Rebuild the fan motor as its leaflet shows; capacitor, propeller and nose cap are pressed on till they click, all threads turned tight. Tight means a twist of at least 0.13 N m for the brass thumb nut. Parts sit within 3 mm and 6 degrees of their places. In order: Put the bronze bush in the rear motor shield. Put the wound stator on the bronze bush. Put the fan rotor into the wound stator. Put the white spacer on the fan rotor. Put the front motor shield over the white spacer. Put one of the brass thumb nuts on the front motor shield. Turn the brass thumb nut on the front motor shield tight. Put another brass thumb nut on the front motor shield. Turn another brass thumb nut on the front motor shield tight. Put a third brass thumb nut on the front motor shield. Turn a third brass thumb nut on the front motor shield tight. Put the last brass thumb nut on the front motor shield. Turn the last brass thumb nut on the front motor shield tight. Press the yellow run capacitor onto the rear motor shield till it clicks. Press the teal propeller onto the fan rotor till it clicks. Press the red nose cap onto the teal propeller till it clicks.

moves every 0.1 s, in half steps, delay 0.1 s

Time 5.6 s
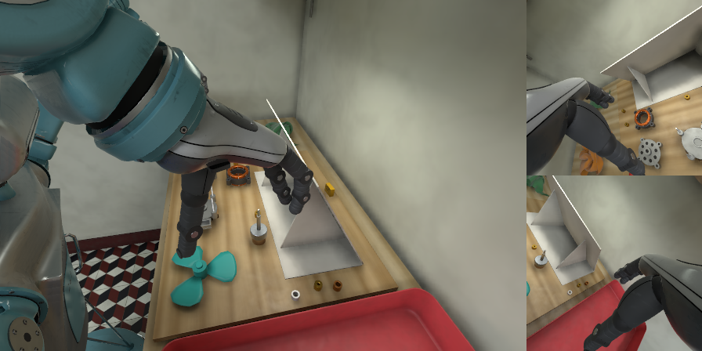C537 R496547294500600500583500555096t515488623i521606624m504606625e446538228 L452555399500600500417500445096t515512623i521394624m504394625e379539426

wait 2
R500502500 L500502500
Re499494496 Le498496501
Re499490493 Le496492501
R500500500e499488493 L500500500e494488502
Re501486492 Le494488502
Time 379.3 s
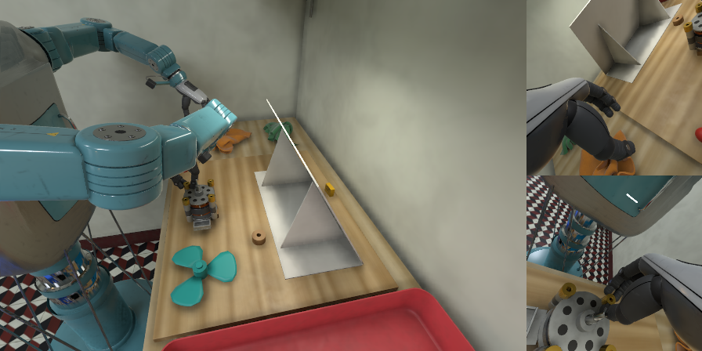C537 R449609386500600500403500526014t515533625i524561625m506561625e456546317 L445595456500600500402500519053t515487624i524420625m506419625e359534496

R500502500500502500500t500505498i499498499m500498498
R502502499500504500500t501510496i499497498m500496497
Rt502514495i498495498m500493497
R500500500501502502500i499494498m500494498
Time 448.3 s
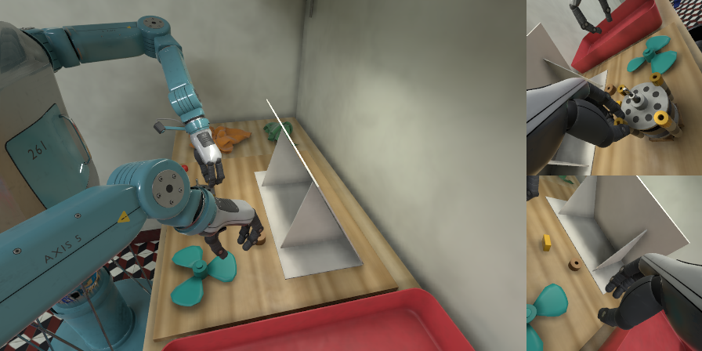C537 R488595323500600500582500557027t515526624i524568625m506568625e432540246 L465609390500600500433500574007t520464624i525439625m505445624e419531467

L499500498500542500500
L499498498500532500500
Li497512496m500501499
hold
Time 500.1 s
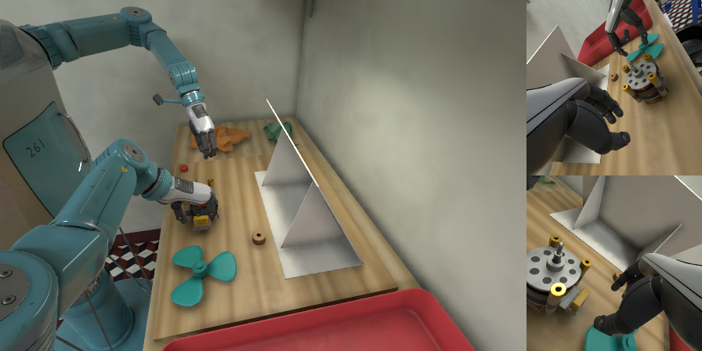C537 R463609356497599513598500521033t515514625i515579625m507544574e448553271 L458600412500600501439500580025t515473624i524433625m506434625e401527483

R495512525 L522508425500536500500
R496514522500502500500 L522508428500534500500e553518448
R496514522 L517506440499528498500e541516456
R496514520 L512504455499520498500e529514464
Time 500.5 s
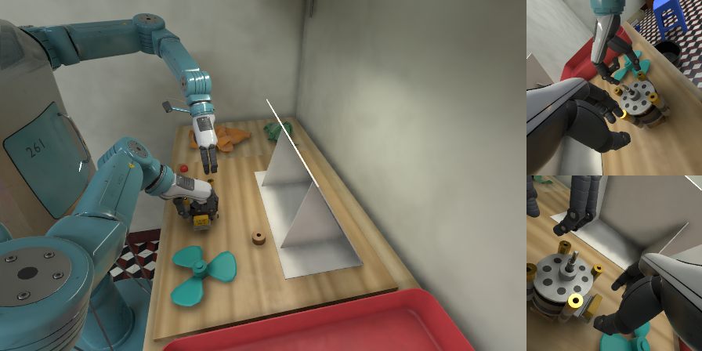C537 R462612362497599515599501517033t515514625i515579625m506544574e449557278 L463602396500600501463499593025t515473625i524433625m506433625e415530472

R496508511 L507500478500510500500e514508483
L502500493500504500500e505504493
hold
hold
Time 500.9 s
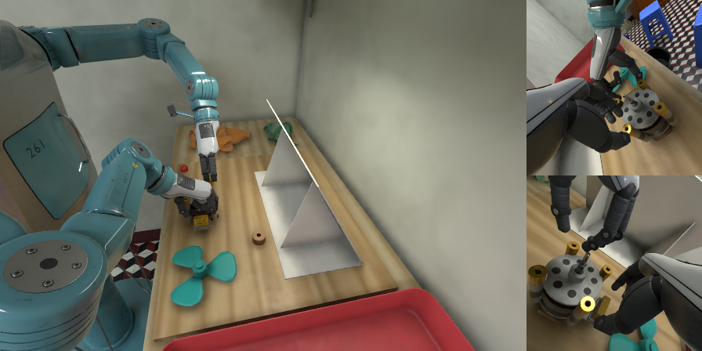C537 R462614365497599515599501517033t515514625i515579625m506544574e450559281 L465602390500600501472499596025t515473625i524433625m506433625e419532467

R500514500 L498514501
R500524500 L498526501
R498528501 L500532500
R497526500 L500528500
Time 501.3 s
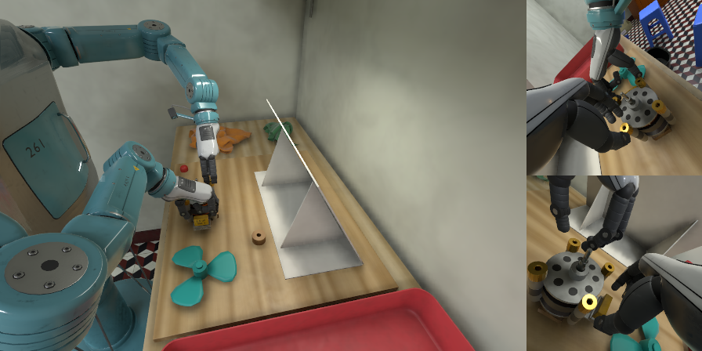C537 R462616365497599515599501517033t515514625i515579625m506544574e449560281 L465605390500600500472500596025t515473625i524433625m506433625e419534467

R499516498 L500516500
L500506500
hold
R500500500
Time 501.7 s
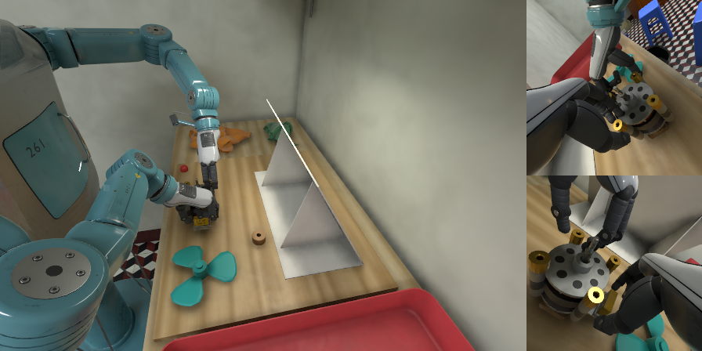C537 R461620364497599515599501517033t515514625i515579625m506544574e448562281 L465609390500600500472500596025t515473625i524433625m506433625e419536466

Rt500504500i500497500 Lt500496499i500502500m500502500
Rt500506500i500495500 Lt500494499i500504500m500504500
Ri500495500 Lt500494500m500504500
Rt500505500i500495500 Li500504500m500504500
Rt500505500i500495500 Lt500497500i500504500m500504500
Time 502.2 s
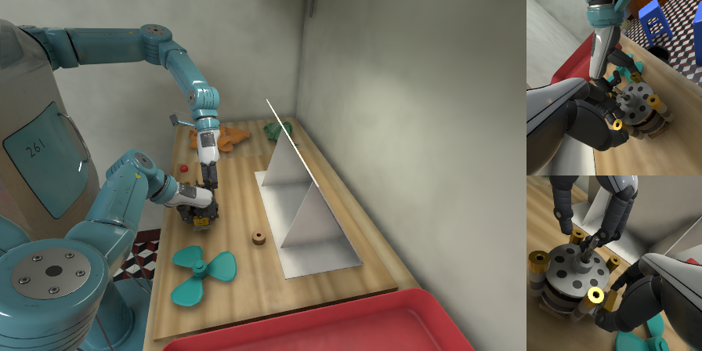C537 R461620364497599515599501517026t515519625i515575626m506544574e448562281 L465609390500600500472500596017t515468624i524437625m506436625e419536466

Ri500494500 Lt500501500i500504500m500504500
Rt500505500i500494500 Li500504500m500505500
Rt500501500i500494500 Li500505500m500505500
Rt501511498i501489498m500500499 Li500505500m500499500
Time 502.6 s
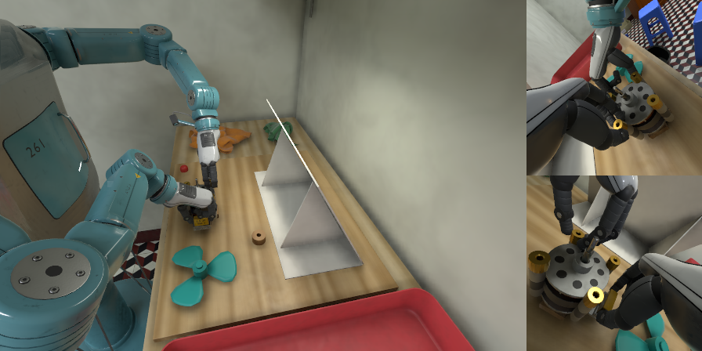C537 R461620364497599515599500517020t515522625i515570626m506544574e448562281 L465609390500600500472500596013t515469624i524441625m506441625e419536466

Rt502522494i503479494m500500497 Lt500499500i499500500m500501500
Rt503531489i505471488 Lt501488497i498504498m500506497
Rm500500497 Lt502479493i498508496m499510495
Rt502531489i503470488m500500497 Lt502482494m499509496
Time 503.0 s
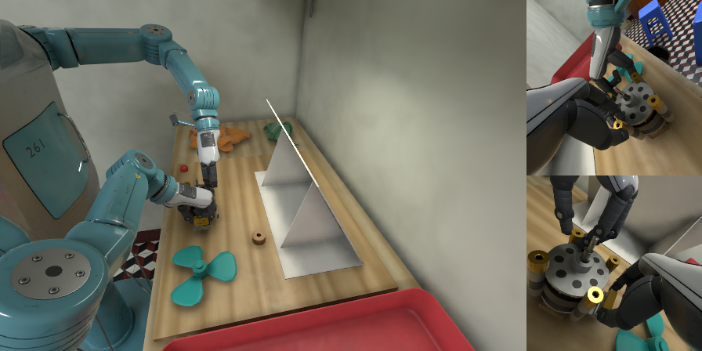C537 R461620364497599515599500517017t516524624i519569626m506544572e448562281 L465609390500600500472500596010t515467624i523442625m507442625e419536466

Rm500500497 Lt502480493i498509497m499509496
Rt502531489m500500497 Li498509497
Lt501481493i498510496m500509496
Rt505531490m500500497 L500500500
L500504500
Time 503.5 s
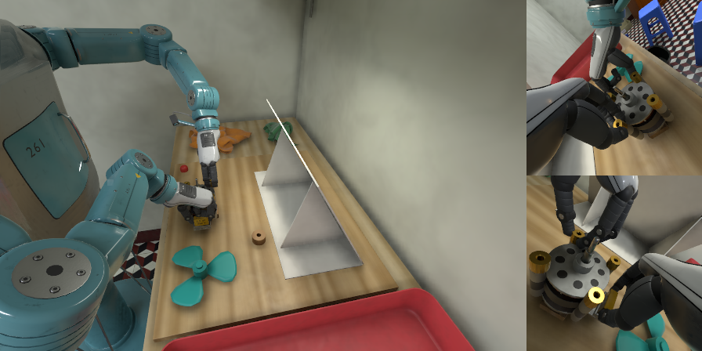C537 R461620365497599515599501517017t514524624i515569625m506544568e448562281 L465609390500600500472500596008t516466624i524443625m506443625e419536466

Rt505531489m500500497 L500508500
L500510500t501480492
Rt505531489m500501498 L500514500t502477491i497511496m499511495
R500504500 Lt502474489i497513495m499512494
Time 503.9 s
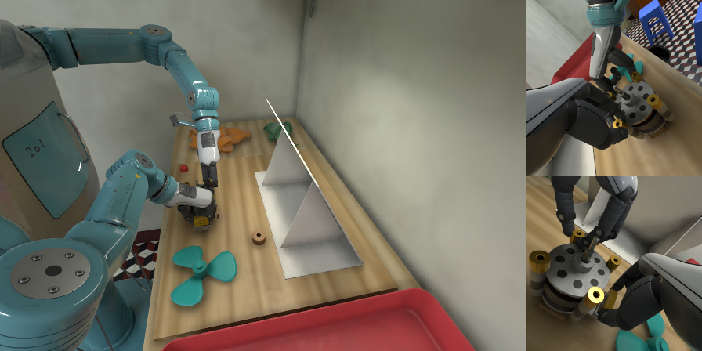C537 R461620365497599515598501517017t514524624i515569625m506544564e448562281 L465609390501600500472500596008t516466624i524443625m506443624e419537466

R500510500 Lt502472488
R502514499
R502516499e500502500
R502520499e501502502
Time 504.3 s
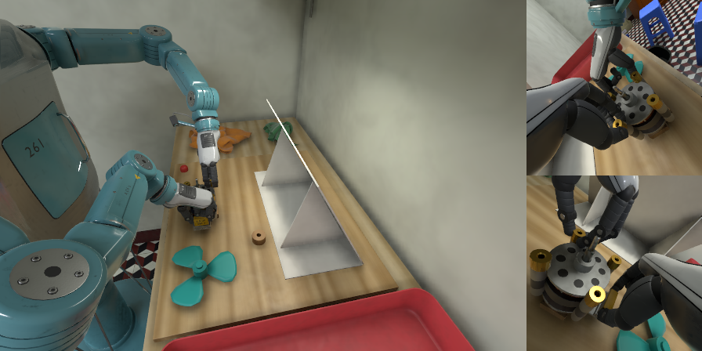C537 R461620365497599515598500517018t515524624i515568625m506545563e448562281 L465609390501600500472500596007t516466624i524444625m506444624e419537466

R502522499
R500522500
R500524500
hold
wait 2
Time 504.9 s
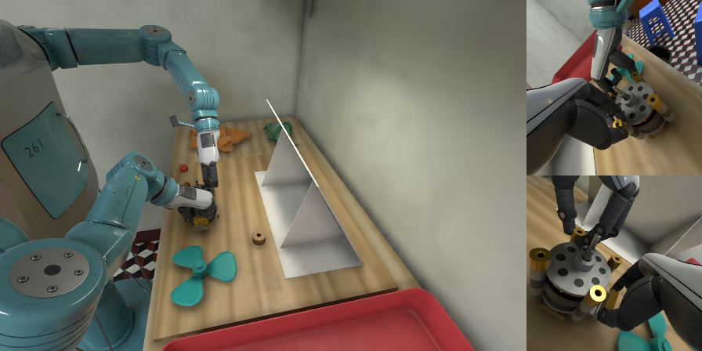C537 R462621365498599516599500517018t515524624i515568625m506545563e448562281 L465609390501600500472500596007t515466624i524444625m505444624e419537466

R500522500
R500514500 L498510501
R500508500 L498506501
R500504500 L500502500
R500502500500500500500 L500502500
R500502500 L500502500
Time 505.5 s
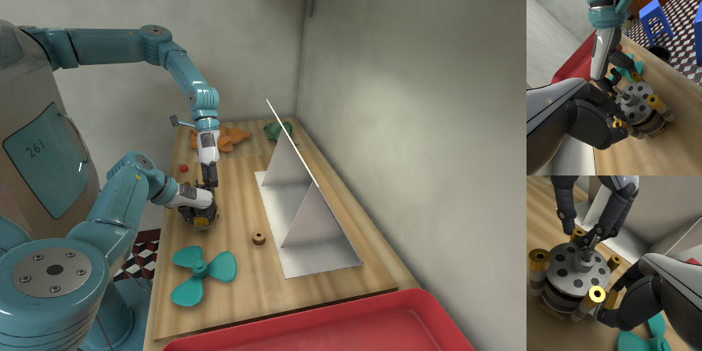C537 R461621365497599515599500517018t515524624i515568625m506545563e449562281 L465609390500600500472500596007t515465624i524443625m505443625e419537467

R500502500
hold
R500502500 Lt500480492i497510496m500509496
Lt499482493m500508496
R500498500
R500496500 Lt500479492i498511496m500509496
Lt501476490i498513495m500511495
Lt501473488i497514494m500512494
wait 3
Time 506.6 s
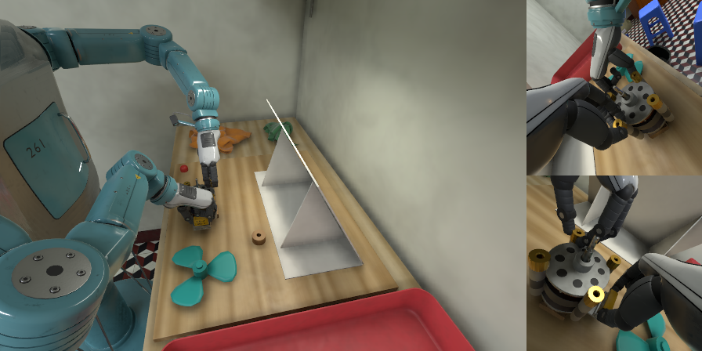C537 R461620364497599515598500517018t515524624i515568625m506545563e449562281 L465609390500600500472500596008t515465624i523443625m506443625e419537466

hold
R501494502
hold
hold
R500496500
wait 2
R500494500
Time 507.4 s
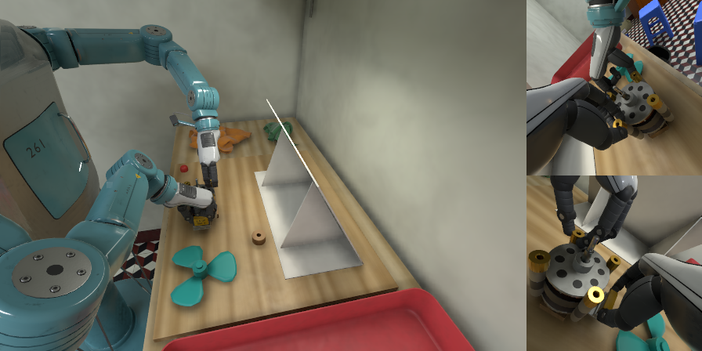C537 R461620365497599515598500517018t515524624i515568625m506545563e449562281 L465609390500600500472500596008t515465624i523443625m506443625e419537467

hold
R500494500
hold
hold
hold
